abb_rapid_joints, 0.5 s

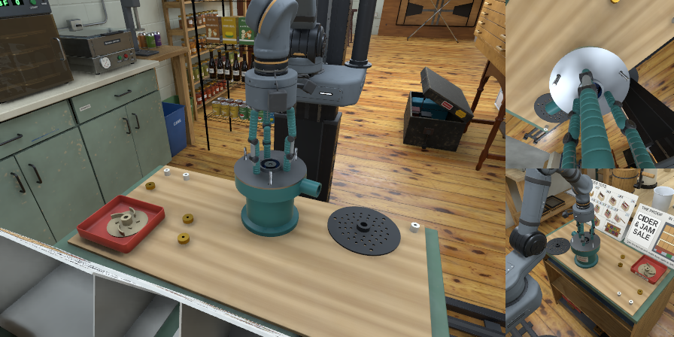R joints -14 11 21 119 -12 46 -9, 523 58 989, 0 0 -100, 1 -100 0, 62. Torso joints 806. Base. Camera 1078 255 1334, -78 -34 -52, -38 92 -2
MoveAbsJ [-14.3,10.8,20.7,119.3,-11.8,46.4,-9.2], vmax, fine, tool0;
g_MoveTo 61.6;
Set_torso [806.3];
Set_base [0.0,0.0,0.0];

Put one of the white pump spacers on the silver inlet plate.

MoveAbsJ [-11.9,9.9,14.6,116.3,-14.9,57.2,-13.9], vmax, fine, tool0;
Set_base [0.1,0.0,0.0];
